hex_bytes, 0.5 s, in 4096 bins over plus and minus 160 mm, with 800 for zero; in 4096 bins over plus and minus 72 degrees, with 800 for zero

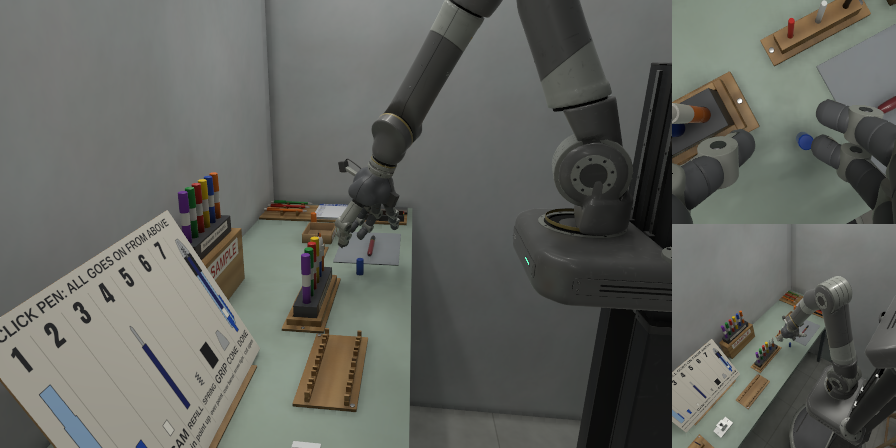R 40 411 1144, -31 92 23, 64 2 77, 45, tips 0 -36 176, 30 33 178, 0 33 178, -30 124 157. Base. Camera 522, 0 32 95, 100 1 0

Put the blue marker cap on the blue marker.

75791494E75B7F4956B49800800800800800800800800800800800800800800800
